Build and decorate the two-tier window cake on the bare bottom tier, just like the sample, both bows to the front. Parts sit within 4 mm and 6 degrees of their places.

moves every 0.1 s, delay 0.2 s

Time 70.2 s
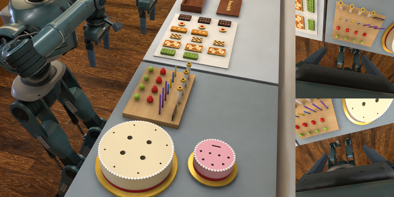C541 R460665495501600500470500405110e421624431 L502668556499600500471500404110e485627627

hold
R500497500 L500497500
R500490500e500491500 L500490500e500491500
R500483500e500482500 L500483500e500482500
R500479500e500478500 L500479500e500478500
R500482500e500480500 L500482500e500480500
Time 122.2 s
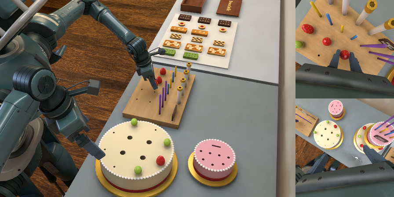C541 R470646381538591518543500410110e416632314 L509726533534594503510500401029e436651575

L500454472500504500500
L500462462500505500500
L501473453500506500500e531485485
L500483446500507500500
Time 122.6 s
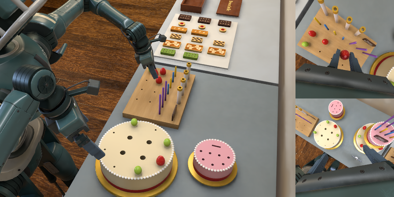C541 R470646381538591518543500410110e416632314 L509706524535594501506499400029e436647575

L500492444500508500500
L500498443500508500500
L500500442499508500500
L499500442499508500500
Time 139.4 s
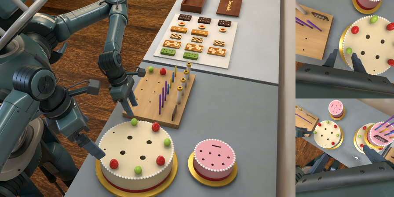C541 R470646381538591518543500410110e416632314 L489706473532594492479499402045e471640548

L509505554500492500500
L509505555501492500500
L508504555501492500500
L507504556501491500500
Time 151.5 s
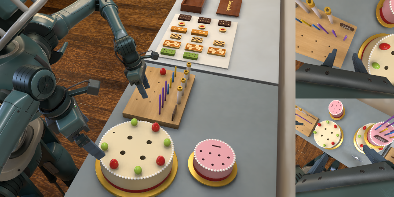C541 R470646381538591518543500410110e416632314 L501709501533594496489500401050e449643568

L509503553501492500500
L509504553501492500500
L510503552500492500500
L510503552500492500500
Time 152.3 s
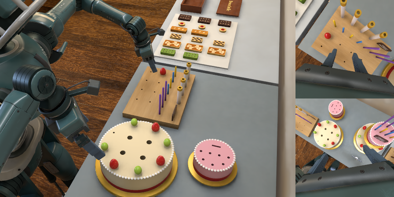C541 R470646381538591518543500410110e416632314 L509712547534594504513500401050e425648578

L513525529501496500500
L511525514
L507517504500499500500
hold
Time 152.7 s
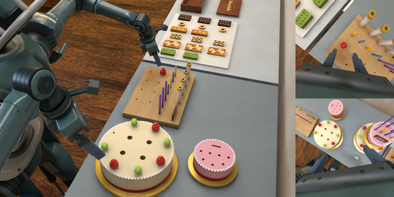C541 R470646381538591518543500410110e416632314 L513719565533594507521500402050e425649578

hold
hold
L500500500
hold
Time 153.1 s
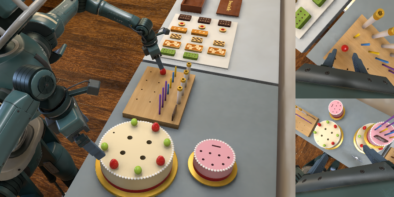C541 R470646381538591518543500410110e416632314 L515723566533594508522500402050e428649577

hold
L502507500
L505514500
L507521501
L509524501
L507521501
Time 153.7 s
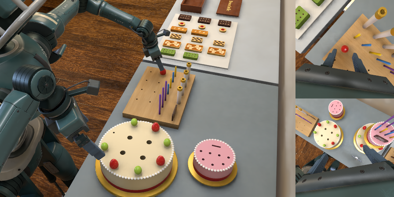C541 R470646381538591518543500410110e416632314 L516726566533594508522500402050e430650577

L505515501
L502507501
hold
L500500500
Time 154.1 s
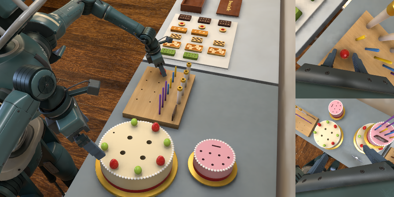C541 R470646381538591518543500410110e416632314 L519735566533594508522500402050e435651575

L500500500500500499476
hold
L500500500500500500500
hold
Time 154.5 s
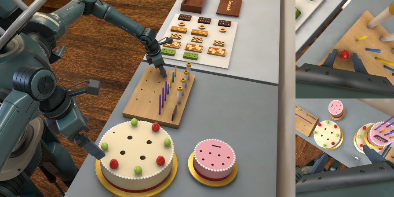C541 R470646381538591518543500410110e416632314 L519736566534594508522500402045e435651575

hold
hold
hold
L500500500500500500496
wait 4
L500491500
L500481500
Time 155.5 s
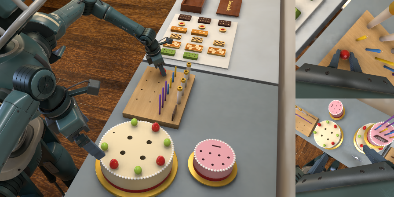C541 R470646381538591518543500410110e416632314 L519736566533594508522500402029e435651575

L499471498
L498467491500501500500
L495469476500502500500
L491475459500503500500
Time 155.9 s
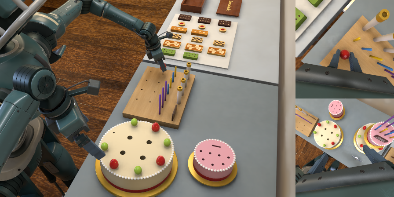C541 R470646381538591518543500410110e416632314 L519727566534594508522500402029e433650576

L489484449500504500500
L488491447500505500500
L488494446500505500500e514496497
L488493445500504500500e517495494
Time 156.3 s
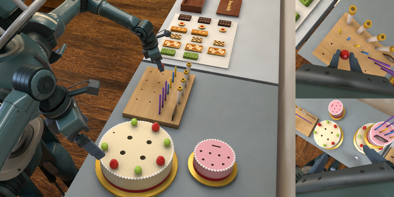C541 R470646381538591518543500410110e416632314 L515717548534594506517500401029e431649576

Re499500500 L488493445499504501500e522495492
L487494445499505501500e525496489
L487493445500505500500e529495486
L485493446500505500500e531495483
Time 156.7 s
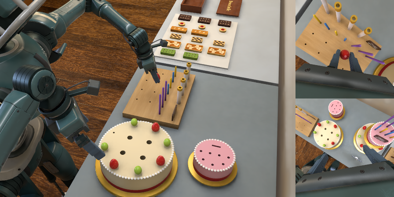C541 R470646381538591518543500410110e416632314 L510714524534594504511500401029e438647574

L483493447499504500500e531495481
L480493447499504500500e531495480
L477493449500505500500e532496476
L474494451500505501500e533495471
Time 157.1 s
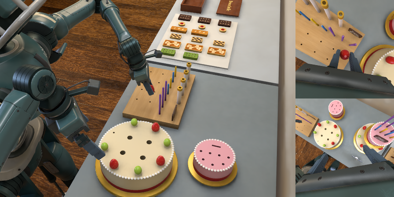C541 R470646381538591518543500410110e416632314 L504711501535594502504500400029e451645567

L470494452499504500500e532494469
L468494454499504500500
L465494456500504500500
L464494457500504501500
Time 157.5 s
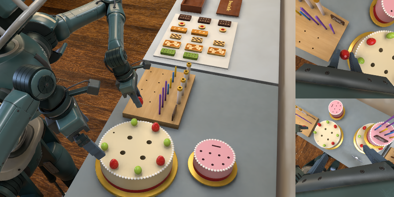C541 R470646381538591518543500410110e416632314 L492708480535594499497500400029e465643555

L463495457500504500500
L465498460500504500500
L475509472
L487518484
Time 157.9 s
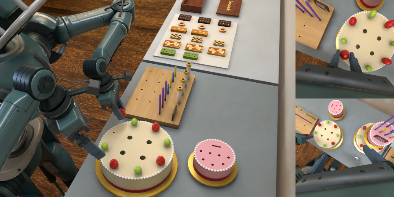C541 R470646381538591518543499410110e416632314 L477706461535593498491501400029e479641536

L495515494
L499505499499501500500
hold
hold
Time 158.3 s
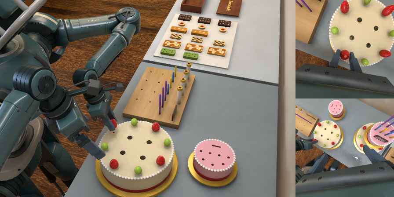C541 R470646381538591518543500410110e416632314 L472711455535594497490501400029e484645523

hold
hold
L500500500
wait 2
L500502500
L500504500
L500505501
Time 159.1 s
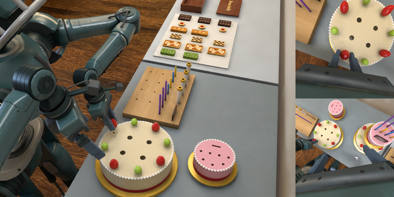C541 R470646381538591518543500410110e416632314 L472711455535593496489500401029e484645524

L500505501
L500506500
L500506500
L500505500
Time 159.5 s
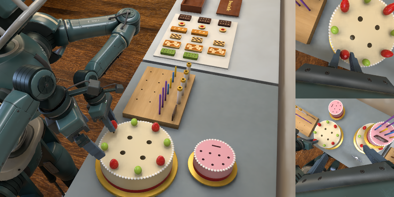C541 R470646381538591518543500410110e416632314 L472713456535593496489500401029e484646524

L500505500
L500506500
L500506500
L500505500
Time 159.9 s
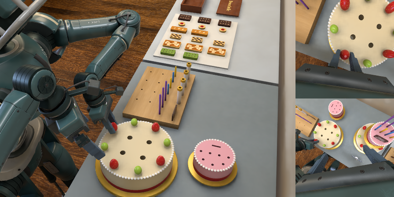C541 R470646381538591518543500410110e416632314 L472716455535593496489500401029e484648523

L500505500
L500505500
hold
hold
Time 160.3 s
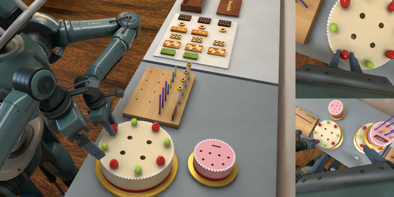C541 R470646381538591518543500410110e416632314 L472718455535593496489500401029e484650523

hold
L500500500500500500510
L500500500500500500509
hold
hold
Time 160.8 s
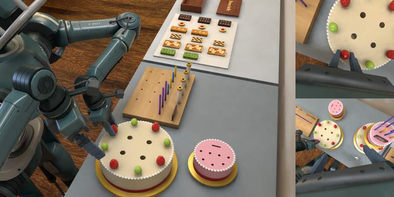C541 R470646381538591518543500410110e416632314 L472718455535594496489500401030e484650523

L500494500500500500506
L500483501
L501471502500500500504
L504461503
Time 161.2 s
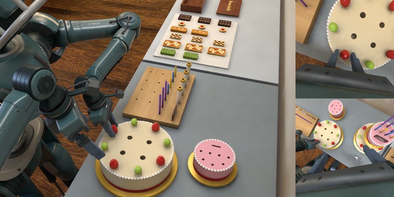C541 R470646381538591518543500410110e416632314 L472718455535594496489500401039e484650523

L513466512500499501500
L528482525501498502500
L539495535500498502500e476496549
L541501538500498503500e473500548
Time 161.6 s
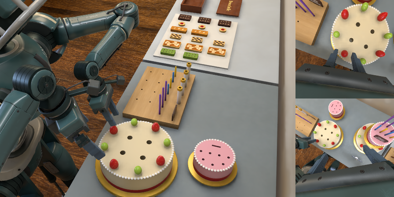C541 R470646380538591518543500410110e416632314 L474704458535594497490500401043e482641529

L541502537500498503500e474502540
L541502537501498502500
L541502537501498502500
L540502537500498502500
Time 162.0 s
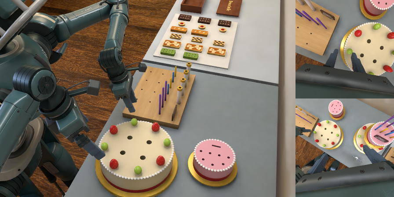C541 R470646381538591518543500410110e416632314 L491703473530595497493500400043e471640548

L541501538500498502500
L541501537501498502500
L540502537501498503500
L540502537500498503500
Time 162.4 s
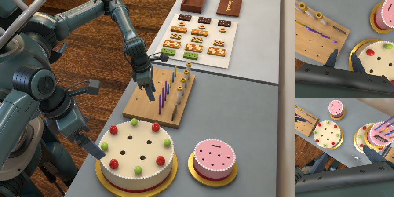C541 R470646381538591518543500410110e416632314 L508703490527596498496499400043e463642558

L540502537500498502500
L540503537501498502500
L533509530501498502500
L520518518e507505494
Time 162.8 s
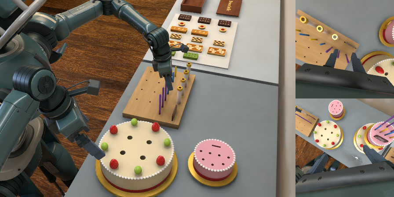C541 R470646381538591518543500410110e416632314 L526704506523597499499499400043e461644559

L509519507e503503497
L502510502
L500502500
hold
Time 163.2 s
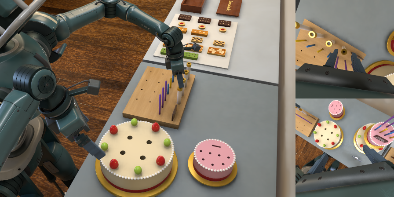C541 R470646381538591518543499410110e416631314 L535710515521598500501500400043e464645557

hold
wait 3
L499505500
L499511500
L499516500
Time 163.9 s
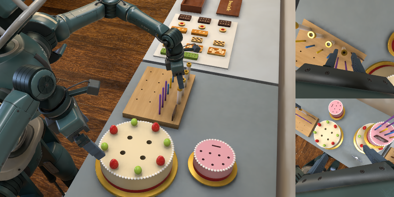C541 R470646381538591518543500410110e416632314 L535711515521598500501500400043e464645557

L500518500
L500516500
L500512500
L500506500
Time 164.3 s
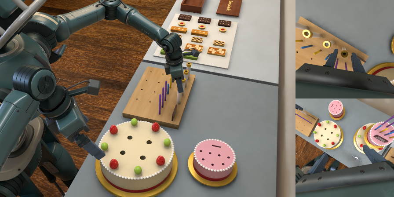C541 R470646381538591518543500410110e416632314 L535717515521598500501500400043e464648557

hold
hold
L500500500500500500475
hold
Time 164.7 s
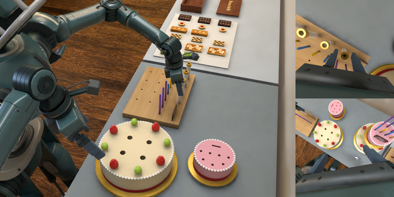C541 R470646381538591518543500410110e416632314 L535720515521598500501500400043e464649556

hold
hold
hold
hold
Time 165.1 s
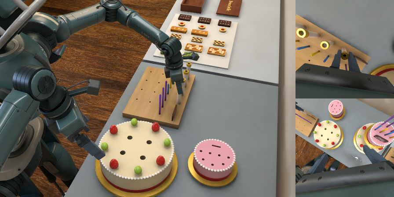C541 R470646381538591518543500410110e416632314 L535720515521598500501500400021e464649556

L500500500500500500495
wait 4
L500491500
L500481500
L500471499
L498465497
L496458490500501500500
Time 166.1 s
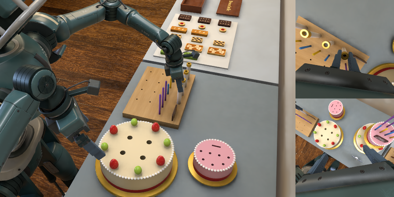C541 R470646381538591518543500410110e416632314 L535716515521598500501500400021e464648557

L493453481500503500500
L487458470500504500500
L483468461500505500500e508484489
L481479455500506500500e511485485
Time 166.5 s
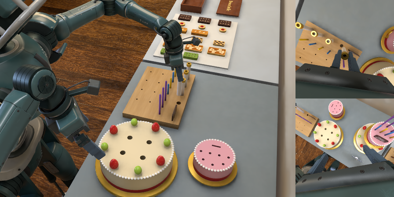C541 R470646381538591518543500410110e416632314 L533699510521598500499500400021e464642557

L480486451500506500500
L478491449500507500500
L478492449500507500500
L478492449499507500500
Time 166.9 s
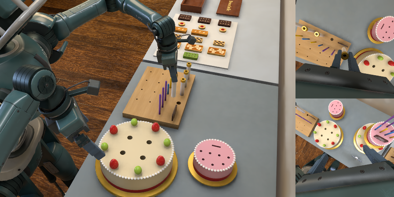C541 R470646381538591518543500410110e416632314 L526688492522598498491500400021e468636551

L479492449499507500500
L478492448500507500500e516489467
L478492449500506500500e515488464
L479492449499506500500e513490463
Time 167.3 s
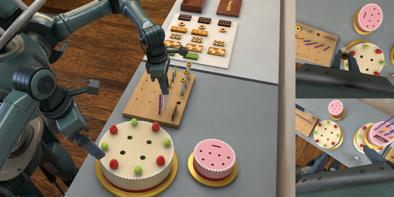C541 R470646381538591518543500410110e416632314 L517685470522598496480500402021e475633540

L479493449499507500500e511491463
L478495449499507500500
L478499450500507499500
L482515457500506499500
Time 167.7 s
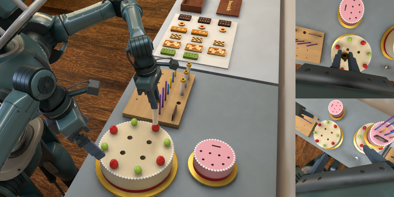C541 R470646381538591518543500410110e416632314 L508681448521597494471500404021e481628524

L486530466499505500500
L492535481
L497531492
L499518499
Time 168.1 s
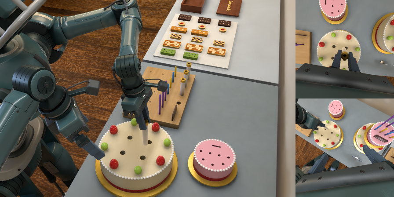C541 R470646381538591518543500410110e416632314 L500687429521597492462501407021e484630508

L499506500
hold
hold
hold
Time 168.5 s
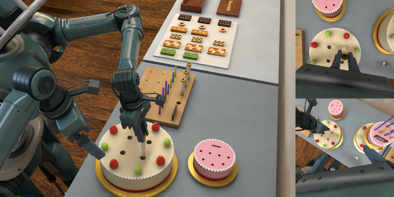C541 R470646381538591518543500410110e416632314 L499696427521597491462500408021e485634506

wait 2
L500501500
L500503500501500501500
L499505500501500502500
L499506500
L500506500
L500505500
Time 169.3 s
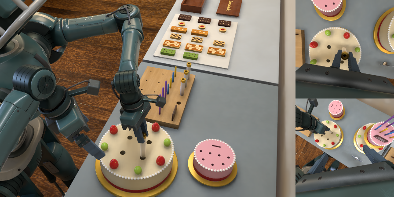C541 R470646381538591518543500410110e416632314 L499697427520598492462500408021e486635505

L500505499
L500505499
L500505500
L500505501
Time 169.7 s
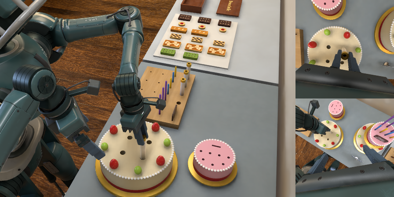C541 R470646381538591518543500410110e416632314 L499699427520598492462500408021e486636505

L500505501
L500505500
L500505500
L500505500
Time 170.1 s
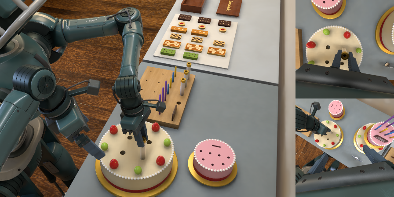C541 R470646381538591518543500410110e416632314 L499701427520598492462500408021e486637505

L500505500
L500505500
L500505500
L500505500
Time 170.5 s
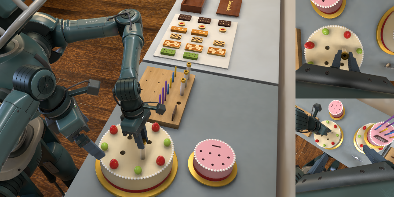C541 R470646381538591518543500410110e416632314 L499704427520598492462500408021e486638505

L500504500
L500503500
hold
hold
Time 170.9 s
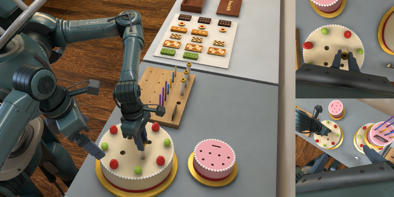C541 R470646381538591518543500410110e416632314 L499706427520598492462500408021e486639505

hold
L500500500500500500510
L500500500500500500509
hold
hold
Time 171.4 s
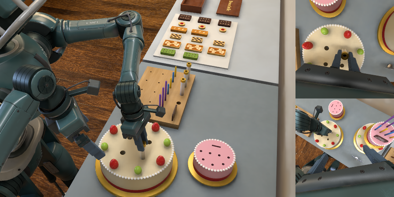C541 R470646381538591518543500410110e416632314 L499706427520598492462500408023e486639505

L500496500500500500506
L500486500
L500474501500500500511
L501463504
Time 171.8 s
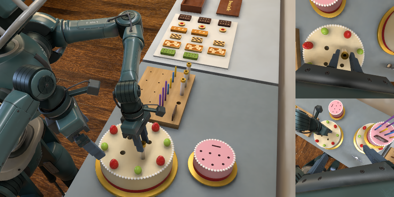C541 R470646381538591518543500410110e416632314 L499705427520598492462500408036e486639505

L506464514500498500500
L513481531500496500500
L519498545500494500500
L522506552501493500500
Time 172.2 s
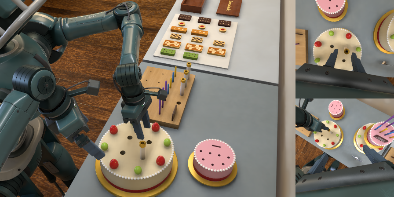C541 R470646381538591518543500410110e416632314 L500691431520598492464500407042e485633508

L522508552501494500500e489503543
L521508550500494500500
L520507550500494500500
L521508551500493500500
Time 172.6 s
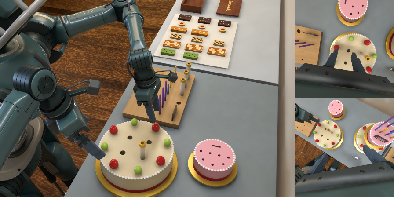C541 R470646381538591518543500410110e416632314 L509693453520598494472500404042e482634526

L521508551501493500500
L521508551501493500500
L521507551500494500500
L521507551500494500500e482504525
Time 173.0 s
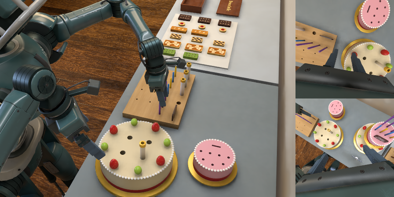C541 R470646381538591518543500410110e416632314 L518697475521598496482500402042e475637542

L522507551500493500500
L521507551501493500500
L521508550501494500500
L521508551500494500500
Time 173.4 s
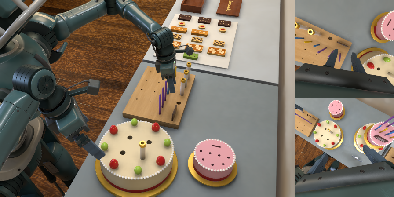C541 R470646381538591518543500410110e416632314 L526700497521598498492500400042e467639553

L521508550500493500500
L520508550501493500500
L518512543501495500500
L511520528500497499500
